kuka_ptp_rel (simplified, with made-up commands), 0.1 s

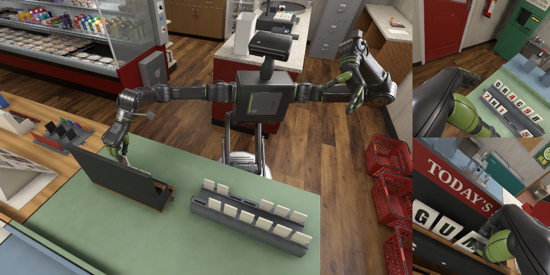R joints 114 82 -85 76 71 -73 17, 485 -629 201, 17 -9 -98, 89 -42 19, 0, tips 16 39 123, 17 55 125, 6 45 63, -10 43 56, -22 41 51. L joints 119 53 -50 120 89 -99 126, 376 143 399, 41 -73 -55, -83 -55 10, 96, tips 15 12 123, 21 -106 124, 4 -106 125, -13 -107 122, -28 -104 102. Torso joints 309. Base. Camera 959 -305 787, -70 0 -71, -1 100 0

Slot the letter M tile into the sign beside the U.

R: PTP_REL {A1 -0.22, A2 -0.34, A3 0.00, A4 -0.56, A5 0.05, A6 0.06, A7 -0.43}
